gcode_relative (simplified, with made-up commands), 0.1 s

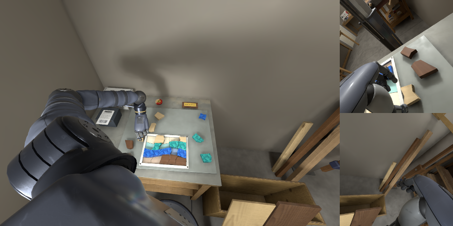R 487 -363 438, 0 0 -100, 100 0 0, 96, tips 15 -12 123, 21 106 124, 4 106 125, -13 107 122, -28 104 102. L 307 436 67, 1 0 -100, 72 69 0, 33, tips 15 -14 124, 15 -80 125, 6 -44 74, -10 -40 66, -21 -39 59. Head 40 50. Camera 109 50 737, 49 41 -77, 64 -77 0

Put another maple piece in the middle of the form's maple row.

T2 G91 G1 X-0.8 Y1.8 Z-1.0 A0.0 B0.1 C-1.2 S33.2
